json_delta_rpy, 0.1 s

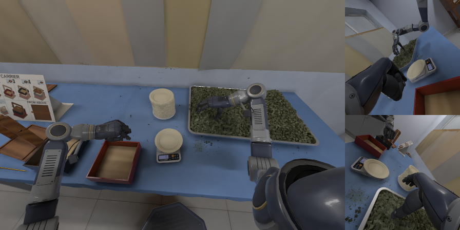R 506 -289 908, 16 25 -96, 39 87 29, 95, tips 15 -8 124, 21 101 125, 4 102 125, -12 102 122, -28 102 104. L 452 118 899, 15 -49 -86, 1 87 -49, 0, tips 21 -44 80, 17 -47 124, 6 -43 75, -10 -40 66, -22 -38 60. Base. Head -12 47. Camera 111 -17 1383, 67 -14 -73, -21 -98 0

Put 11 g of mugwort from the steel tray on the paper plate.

{"right": {"position": {"x": 16.3, "y": -16.0, "z": 2.2}, "rotation": {"roll": -3.7, "pitch": 1.2, "yaw": 0.2}}}
